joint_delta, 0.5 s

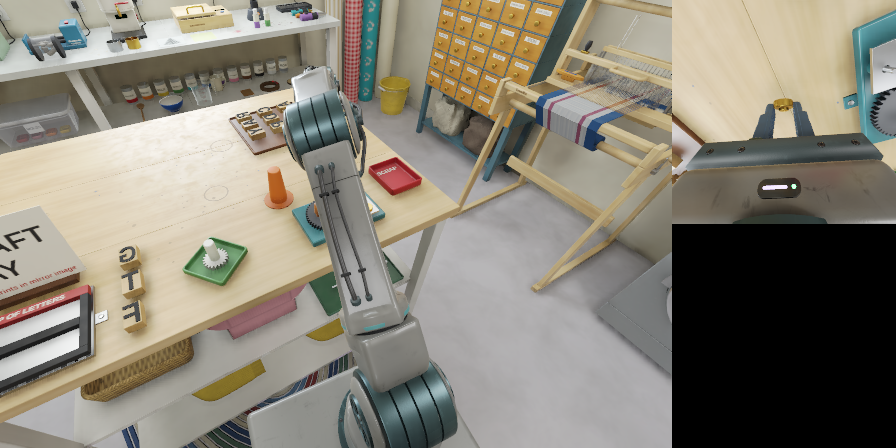R joints 0 49 -22 63 18 73 80, 681 -125 41, 0 1 -100, -98 20 0, 26. Torso joints 415. Base. Head -23 47. Camera -18 120 568, 63 -26 -73, -38 -92 0

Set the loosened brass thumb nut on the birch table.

R347625357382300567673474 B500500500 E500499
